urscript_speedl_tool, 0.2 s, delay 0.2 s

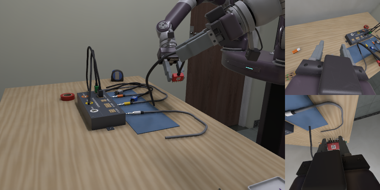R 127 222 897, 16 73 -67, 97 0 23, 39. L 91 79 554, -85 52 10, 13 1 99, 56. Camera 366, 0 31 95, 100 -1 0

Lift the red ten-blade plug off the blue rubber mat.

speedl(in_tool([-0.009, 0.004, 0.004, 0.04, -0.11, 0.09]), a=5) # right
rq_move(175) # right
speedl(in_tool([0.000, 0.000, 0.000, 0.00, 0.00, 0.00]), a=5) # left
rq_move(103) # left
